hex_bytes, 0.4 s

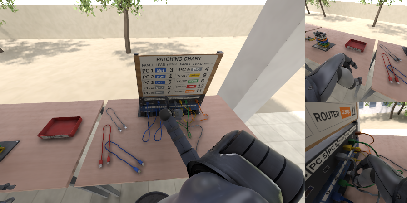R 168 589 529, -4 76 64, 100 0 6, 3, tips 15 35 124, 15 61 126, 7 45 62, -10 43 56, -22 41 51. L -501 477 47, 47 77 44, 68 0 -73, 17, tips 15 -24 124, 15 -70 125, 7 -43 74, -10 -40 66, -21 -39 60. Base. Head -35 42. Camera 1471, 0 67 74, 100 0 0

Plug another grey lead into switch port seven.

81780581A800800800FFF80080080080C801801800800800800800800800800800800800800800800800D20800800800800800800800800800800800800800800800800800800800800
